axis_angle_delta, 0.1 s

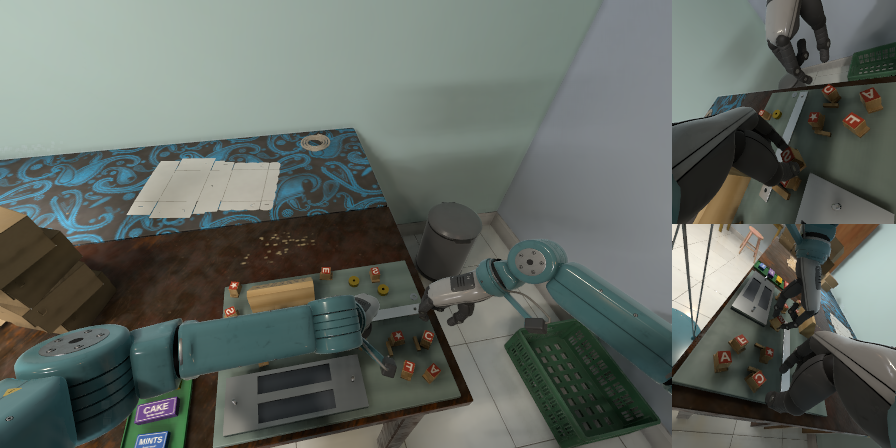R 390 -270 838, 0 0 -100, 36 93 0, 21, tips 15 22 124, 15 72 126, 6 43 75. L 391 -111 822, -6 4 -100, -82 57 7, 8, tips 15 -31 124, 15 -63 125, 6 -44 68. Base. Camera 130 -14 1420, 69 -12 -72, -18 -98 0

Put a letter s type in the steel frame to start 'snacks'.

right position: 0.0 0.3 0.3; rotation: 0.00 0.00 1.00 1.0; gripper: 2.0; thumb: 0.0 0.0 0.0; index: 0.0 -0.1 -0.1; middle: 0.0 0.0 -0.1
left position: -1.2 1.1 0.5; rotation: 0.07 0.09 -0.99 20.1; gripper: 0.0; thumb: 0.1 -0.9 -0.3; index: 0.2 0.9 -0.3; middle: 0.0 0.0 -0.3
base: 0.0 0.0 0.0
